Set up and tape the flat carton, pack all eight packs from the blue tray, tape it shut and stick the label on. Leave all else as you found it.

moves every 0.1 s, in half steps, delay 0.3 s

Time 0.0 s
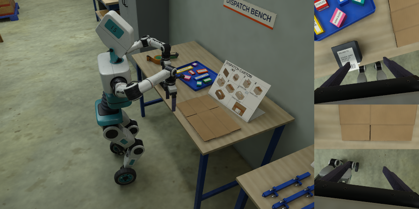C540 R510765567500600500526500403128e457697513 L505773659500600500526500403128e465720720

hold
R500494500 L500494500
R500482500e500482500 L500482500e500482500
R500466500e500464500 L500466500e500464500
R500454500e500456500 L500454500e500456500
R500448500e498456500 L500448500e500454498
R500454500e498458500 L500454500e500458498
R500460500e500460500 L500460500e500460500
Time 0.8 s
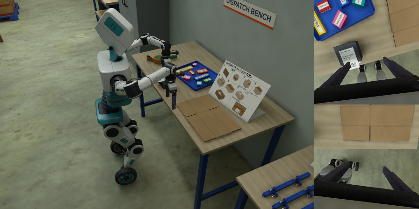C540 R510760567500600500526500403128e457693513 L505767659500600500526500403128e465716720

R500462500e500460500 L500462500e500460500
R500466500e502462500 L500466500e500462500
R500480500e502470498 L500480500e500472502
hold
hold
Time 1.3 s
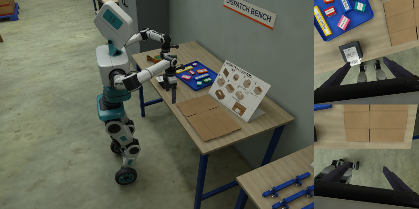C540 R510747567500600500526500403128e457682513 L505755659500600500526500403128e465704720

hold
hold
hold
hold
R499500504502502500500
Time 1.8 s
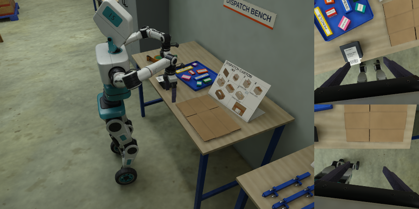C540 R510746567500600500526500403128e457678513 L505754659500600500526500403128e465700721

R498500512508504501500
R497500519514504500500e493506493
R498500527518506499500e489504492
R496500537522510501500e490508489
R495496545529512502500e488514486
R496490553535516503500e485518484
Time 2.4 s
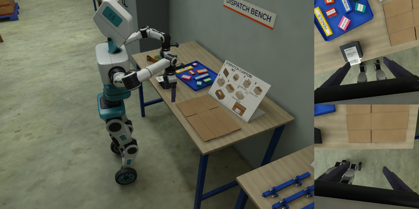C540 R510746569500600506524506403128e457679512 L505753659500600500526500403128e465700721

R498484561539518504500e483520482
R498476567543520503500e483524480
R501464573549522504500e480528479
R506452576556526507500e480532479
R510438577558528511500e482536478
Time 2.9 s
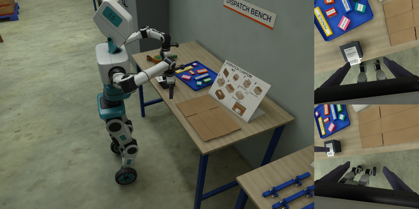C540 R509744582501594534511534407128e453682508 L505754659500600500526500403128e465700721

R516424574563530514500e487540480
R523412567566532518500e486546478
R529402556568534522500e491550481
R537394545571536525500e493554483
R545390529574536531500e500554488
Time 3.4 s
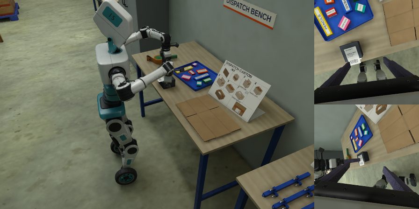C540 R511729603509564576485577438128e448691503 L505753659500600500526500403128e465700720

R551396514575534539500e504558489
R559406501572534545500
R565422490571532552500
R570446483568528558500
R570474485563526565500
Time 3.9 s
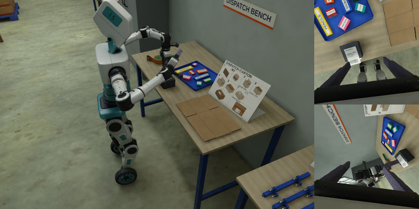C540 R522700613530508595450586508128e447705499 L505753659500600500526500403128e465700721

R568506493558522572500
R558536507550518575500
R544562523539516579500
R530578534531512582500e553524528
R517574534529512582500e553512530
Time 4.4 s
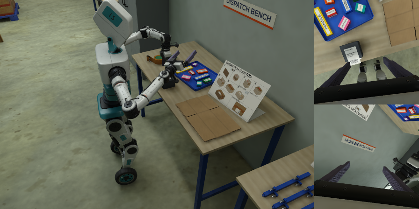C540 R541689610559480578425522563128e454719500 L505753659500600500526500403128e465700721

R509560529531514582500e556512536
R498550529534514584500e554500536
R492542524535514581500e540480524
R488532514538516575500e525466516
R485528508538520571500e518464511
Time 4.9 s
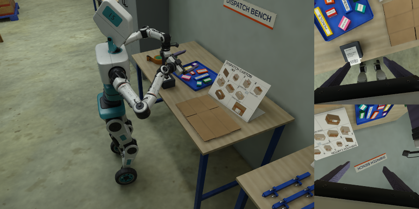C540 R548707618574509567448446566128e469726509 L505754659500600500526500403128e465700720

R484528503535526569500e516462510
R482526499531528568500e514460510 Le500500500
R479524495528532564500e510458511
R478522491526536561500e507458509
R477520485524538559500e503456508
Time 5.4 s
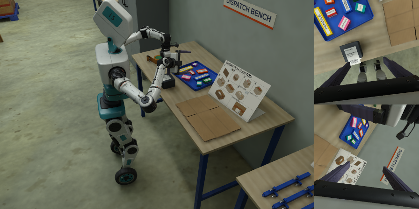C540 R545717622568539563513410541128e477718513 L505753659500600500526500403128e465700720

R475518482521540555500e499456504
R474514478518542550500e497458505
R476510474516542548500e495460505
R475510472513544544500e495462505
R473508472513544541500e490462502
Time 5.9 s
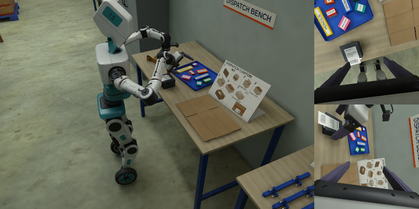C540 R538723619559561553570429505128e478706515 L505753659500600500526500403128e465700720

R475504470512544537500e488462504
R475502468509544533500e488466502
R475500470509542531500e486468502
R477498471506540527500e488472502 L500500500
R477498471506538523500e488474502
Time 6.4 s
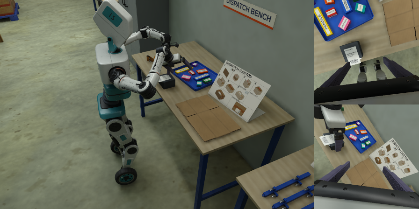C540 R531725611550577540586464462128e476696516 L505753659500600500526500403128e465700720

R478498473505534521500e486476500
R480496475505530517500e486480500
R482496478504528515500e488482500
R485496482504526514500e490484502
R487496484502522512500e492486501
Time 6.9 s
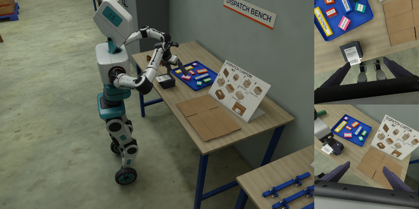C540 R524725603542586529571488430128e472688516 L505753659500600500526500403128e465700720

R490496487501516508500e492490501
R492496489501512506500e494492499
R495498493501510504500e496494501
R495500497
hold
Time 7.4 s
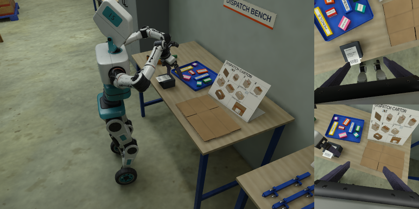C540 R520723598538590523554498416128e469684516 L505753659500600500526500403128e465700720

hold
R506506499500500500496
R534540486502502500500
R565576476502504498491
R578594467502504498500
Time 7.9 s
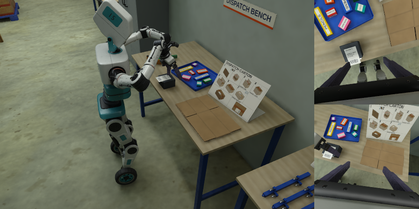C540 R519723597537590521550500414128e468684516 L505753659500600500526500403128e465700720

R578594467501504496496e508538489
R576594470501504496500e509530494
R578592469501506496496e512528498
R580594469503506495500e517530503
R578594469503504495496e519530505
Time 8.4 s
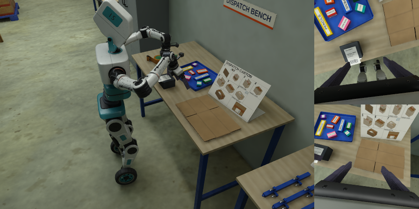C540 R535742591539590521548500412115e471693513 L505753659500600500526500403128e465700720

R578592469501504494500e524524512
R578592469501504494495e529534516
R578594469501506496500
R574588470501506496500
R546552481
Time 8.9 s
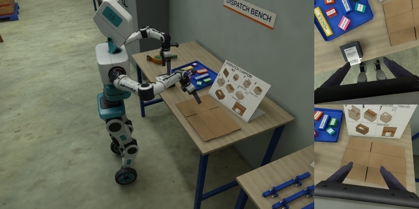C540 R557768583542588521544500410107e476700515 L505753659500600500526500403128e465700720

R515514494
hold
hold
hold
hold
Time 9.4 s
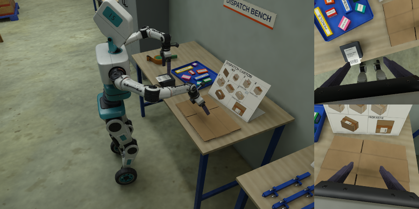C540 R571786577544587520541500409102e483707520 L505753659500600500526500403128e465700720

R500532502
R502560502
R502564500
R502552500
R500538500
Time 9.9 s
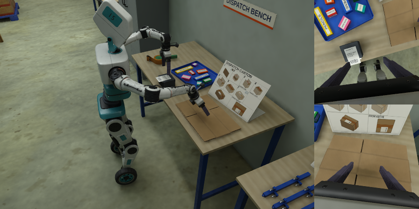C540 R571790577545587520541500409102e483708520 L505753659500600500526500403128e465700720

R501526496
R514518472e500504500
R529518443500502502500e497510496
R539518427e497516496
R535518426e498514498
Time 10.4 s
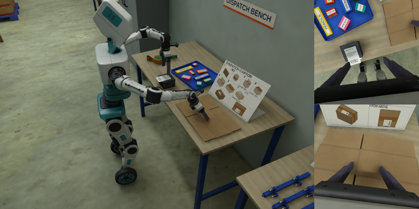C540 R572800577546587520541500409101e486712522 L504753659500600500526500403128e465700720

R533518426
R531518430500502502500
R519518454
hold
hold
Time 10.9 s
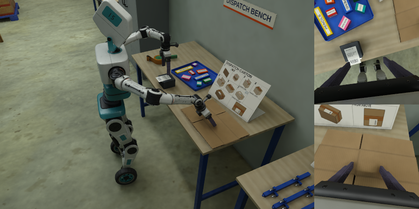C540 R582800560546586520541500409101e485715522 L505753659500600500526500403128e465700721

hold
R497494492 L488478542501506492500
R495466493 L476454589503512481500
R483428509500500502500 L469442608502512477500
R466408526500498502500e476458477 L466442607502512477500
